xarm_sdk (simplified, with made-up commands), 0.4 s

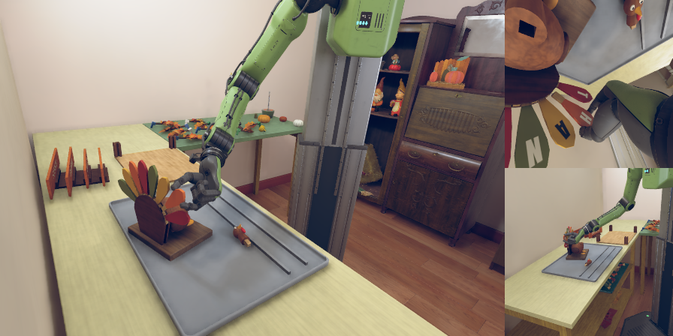R 478 -437 188, 87 -48 11, 39 54 -74, 16, tips 15 25 124, 15 68 125, 7 45 63, -10 43 56. Base. Camera 1039 -251 495, -93 -5 -37, -8 100 6
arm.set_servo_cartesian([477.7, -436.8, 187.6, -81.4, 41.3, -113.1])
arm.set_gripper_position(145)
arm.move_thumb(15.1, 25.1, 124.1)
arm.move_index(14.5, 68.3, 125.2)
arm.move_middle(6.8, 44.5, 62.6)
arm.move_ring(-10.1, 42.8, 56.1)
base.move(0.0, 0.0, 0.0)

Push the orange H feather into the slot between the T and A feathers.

arm.set_servo_cartesian([476.1, -437.3, 186.3, -81.4, 41.3, -113.1])
arm.set_gripper_position(17)
arm.move_thumb(17.4, 46.7, 118.3)
arm.move_index(18.6, 44.8, 118.0)
arm.move_middle(6.8, 45.3, 62.6)
